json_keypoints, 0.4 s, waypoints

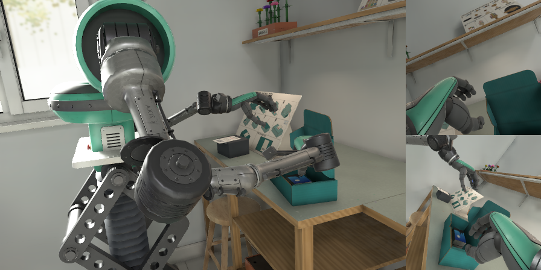R 442 -186 133, 26 50 -82, 42 71 57, 20, tips 15 29 124, 21 64 125, 4 64 125, -13 65 122, -27 67 110. L 483 39 238, 65 -28 -70, -75 -11 -65, 52, tips 15 -15 124, 21 -81 125, 4 -82 125, -12 -81 121, -28 -83 109. Base. Camera -34 -827 422, 30 93 -23, 94 -33 -9
{"right": {"points": [410.9, -246.9, 231.5, 433.7, -200.4, 121.4, 450.5, -172.1, 144.0], "thumb": [15.1, 29.3, 124.2], "index": [21.1, 64.1, 125.4], "middle": [3.9, 64.2, 125.5], "ring": [-12.8, 64.9, 121.7], "little": [-27.4, 67.0, 109.6]}, "left": {"points": [404.8, 72.3, 322.8, 456.4, 35.1, 214.9, 510.0, 43.1, 261.5], "thumb": [15.2, -14.7, 124.4], "index": [21.2, -80.7, 125.5], "middle": [4.1, -81.8, 125.4], "ring": [-12.1, -80.8, 121.5], "little": [-27.8, -82.7, 109.4]}, "base": [0.0, 0.0, 0.000]}

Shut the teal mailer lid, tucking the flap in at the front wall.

{"right": {"points": [423.1, -260.7, 176.8, 446.6, -189.7, 81.0, 455.3, -164.6, 109.6], "thumb": [14.9, 29.0, 124.3], "index": [21.1, 63.5, 125.6], "middle": [3.9, 64.3, 125.4], "ring": [-12.8, 64.6, 121.8], "little": [-27.4, 67.1, 109.6]}, "left": {"points": [389.0, -55.0, 333.3, 482.0, -82.1, 255.8, 507.9, -84.0, 313.1], "thumb": [15.2, -18.2, 124.3], "index": [21.2, -76.8, 125.0], "middle": [4.2, -77.4, 125.0], "ring": [-12.1, -77.8, 121.5], "little": [-27.8, -79.6, 109.4]}, "base": [0.1, -0.1, 0.000]}
